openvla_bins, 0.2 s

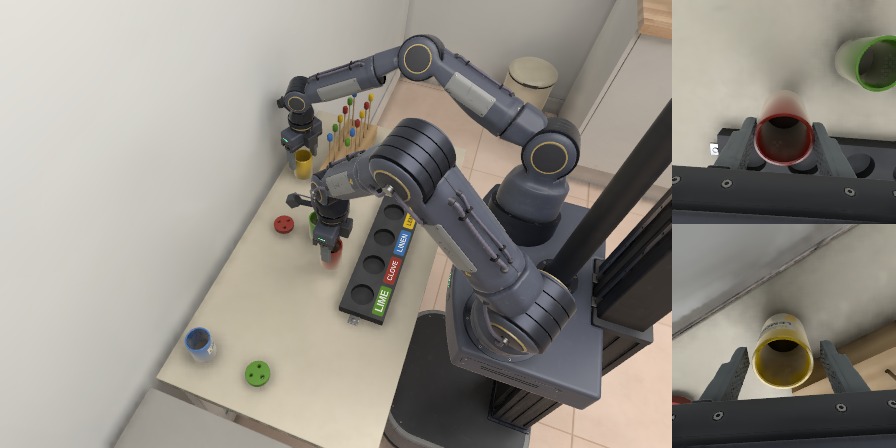R -94 -188 1331, -2 60 80, 71 -55 43, 70. L -12 54 1098, -2 59 80, 35 -75 56, 53. Base. Camera 1023, 2 -60 -80

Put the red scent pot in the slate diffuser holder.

128 128 128 128 128 128 162 165 123 124 128 128 128 114 128 128 128
